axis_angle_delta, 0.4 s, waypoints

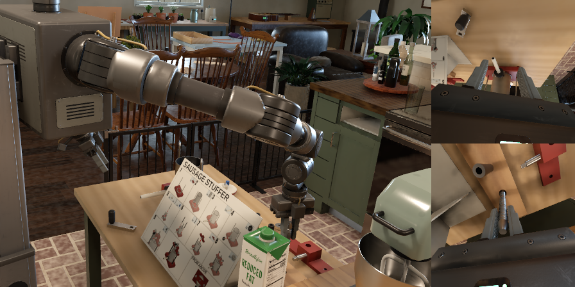R 510 -480 160, 0 0 -100, 92 -40 1, 18. L 298 186 175, 43 -25 -87, 50 87 0, 56. Base. Camera -420 -1165 852, 63 69 -36, 75 -65 7

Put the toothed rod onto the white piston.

right position: 0.0 0.0 0.9; rotation: 0.78 0.62 0.03 0.5; gripper: 0.0
left position: 0.0 0.0 0.0; rotation: -0.28 -0.77 0.58 0.7
